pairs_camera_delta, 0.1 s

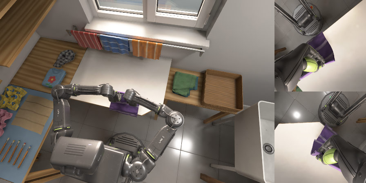R -1 42 1037, 23 -40 89, -13 89 44, 0, tips 13 37 125, 20 51 126, 3 49 125, -13 47 122, -28 49 109. L -164 9 1036, 23 -40 89, 12 -90 -43, 0, tips 13 -41 124, 22 -49 125, 2 -49 126, -13 -47 122, -28 -49 109. Base. Camera 1887, -7 -39 -92

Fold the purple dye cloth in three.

R: position x=+6 y=-19 z=+12 rotation rx=+2.2 ry=+0.4 rz=-0.3 thumb thumb_x=+5 thumb_y=+29 thumb_z=-13 index index_x=+0 index_y=-17 index_z=-7 middle middle_x=+2 middle_y=-6 middle_z=-3 ring ring_x=+0 ring_y=+0 ring_z=+0 little little_x=+0 little_y=+0 little_z=+0 | L: position x=+6 y=-18 z=+11 rotation rx=+2.2 ry=+0.5 rz=-0.1 grip=+1 thumb thumb_x=+5 thumb_y=-26 thumb_z=-12 index index_x=-3 index_y=+15 index_z=-7 middle middle_x=+2 middle_y=+9 middle_z=-4 ring ring_x=+0 ring_y=+0 ring_z=+0 little little_x=+0 little_y=+0 little_z=+0 | base forward=+0 left=+0 turn_left=+0.0
